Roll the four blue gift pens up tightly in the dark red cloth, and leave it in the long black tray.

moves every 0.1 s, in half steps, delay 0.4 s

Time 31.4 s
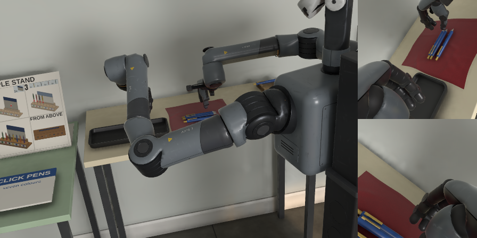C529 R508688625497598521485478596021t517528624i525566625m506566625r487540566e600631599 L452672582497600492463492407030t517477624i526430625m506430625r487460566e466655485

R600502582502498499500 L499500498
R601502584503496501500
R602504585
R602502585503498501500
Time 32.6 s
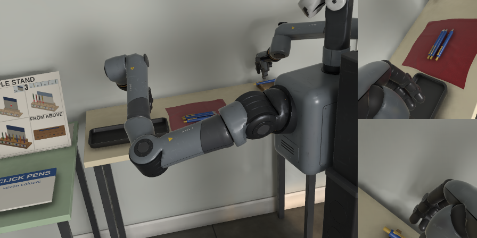C529 R573689680495597525478475594021t517528624i525566625m506566625r487540566e657626605 L452672582497600492463492407030t517477624i526430625m506430625r487460566e466655485

hold
R500520500
R500538500
R502544499
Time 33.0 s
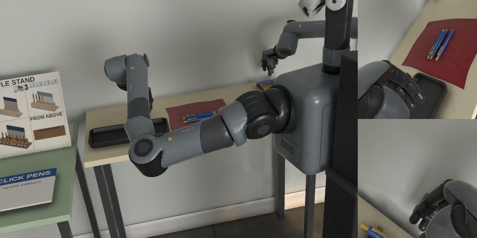C529 R578689685494597525478474594021t517528624i525566625m506566625r487540566e661627604 L452672582497600492463492407030t517477624i526430625m506430625r487460566e466655485

R501540502
R500534500
R499524498
R502514499
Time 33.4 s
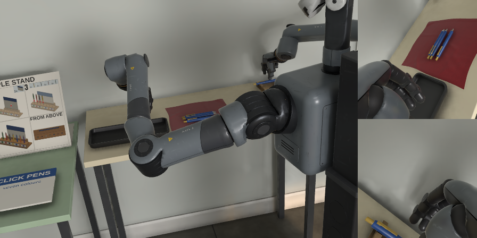C529 R578694685494597525478474594021t517528624i525566625m506566625r487540566e660628604 L452672582497600492463492407030t517477624i526430625m506430625r487460566e466655485

hold
hold
hold
hold
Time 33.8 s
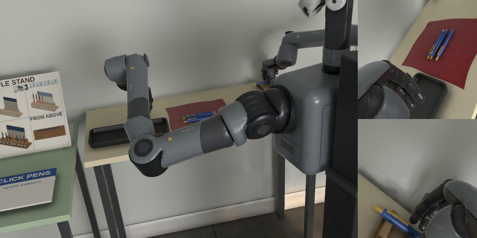C529 R578701684494597525478474594021t517528624i525566625m506566625r487540566e659631604 L452672582497600492463492407030t517477624i526430625m506430625r487460566e466655485

Rt500503500i500498500m500497500
Rt500505500i500495500m500495500
Rm500495500
Rt500505500i500495500m500495500
Rt500504500i500495500m500495500
Rt499500500i500495500m500499500
Rt500502499i500499499m500498499
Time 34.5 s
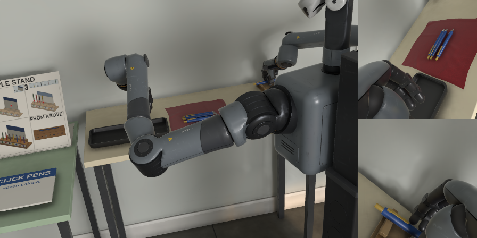C529 R578701684494597525478474594016t517530624i525564625m506563625r487540566e659632604 L452672582497600492463492407030t517477624i526430625m506430625r487460566e466655485

Rt501507498i500498499m500497498r500500499
Rt501511497i500497499m500495498r500500497
Rt501512497i500496499m500495498
Ri500495498r500500497
